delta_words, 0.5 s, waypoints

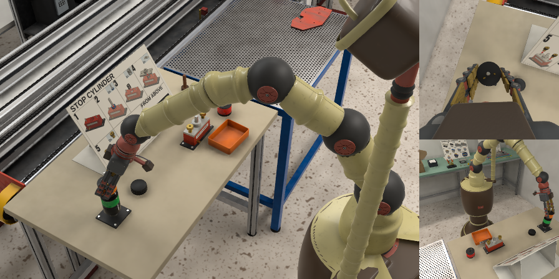R -333 1232 1069, -43 90 8, 20 1 98, 54. Base. Camera 1383, -1 70 72, 100 2 0

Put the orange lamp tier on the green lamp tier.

R down 16 near 1 tipaway 0 close 10
